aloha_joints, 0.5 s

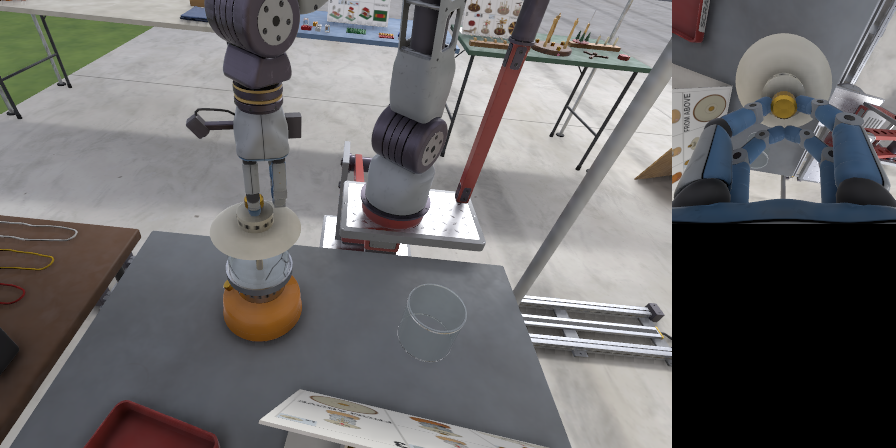R joints 40 1 117 0 62 124, 607 -252 276, 0 1 -100, -96 -28 0, 21, tips 18 -18 146, 18 19 146, -18 6 141, -18 -5 141. Torso joints 346. Base. Camera 1047 -144 623, -75 0 -66, -6 99 8
[0.695, 0.014, 2.049, 0.003, 1.085, 2.159, 0.17, 0.018, -0.018, 0.146, 0.018, 0.019, 0.146, -0.018, 0.006, 0.141, -0.018, -0.005, 0.141, 0.346, 0.000, 0.000, 0.000]

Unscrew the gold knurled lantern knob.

[0.742, 0.015, 2.048, -0.003, 1.084, 0.961, 0.05, 0.018, 0.000, 0.138, 0.018, -0.007, 0.135, -0.018, -0.004, 0.136, -0.018, 0.005, 0.136, 0.346, 0.000, 0.000, 0.000]
